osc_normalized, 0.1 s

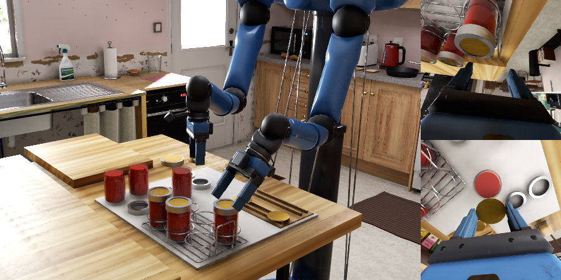R 553 20 142, 3 2 -100, -42 -91 -3, 63. L 703 326 151, 68 -6 -73, 10 100 0, 77. Base. Camera 1488 1167 669, -62 -72 -30, -76 65 1

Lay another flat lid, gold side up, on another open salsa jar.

[0.021, -0.006, -0.004, 0.000, 0.000, 0.000, -0.28, 0.000, 0.000, 0.000, 0.000, 0.000, 0.000, -0.64, 0.000, 0.000, 0.000]
